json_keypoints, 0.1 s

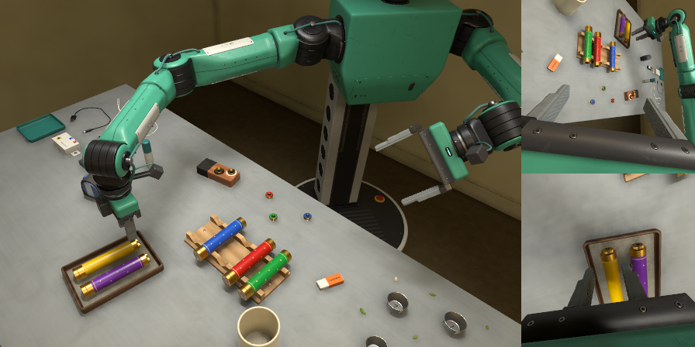R 518 -769 84, 0 -2 -100, 87 49 -1, 40. L 615 -198 271, -15 -80 -58, -66 -35 66, 110. Camera 1181 -557 793, -75 11 -65, 14 99 1
{"right": {"points": [518.2, -767.0, 203.5, 491.7, -783.8, 83.9, 544.0, -754.2, 83.2]}, "left": {"points": [632.2, -101.3, 340.3, 571.4, -220.6, 313.8, 657.6, -174.7, 228.1]}}

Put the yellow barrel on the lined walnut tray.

{"right": {"points": [512.6, -757.8, 244.0, 471.1, -782.5, 124.6, 552.9, -736.7, 123.5]}, "left": {"points": [631.9, -101.2, 340.4, 571.2, -220.5, 314.0, 657.5, -174.7, 228.3]}}
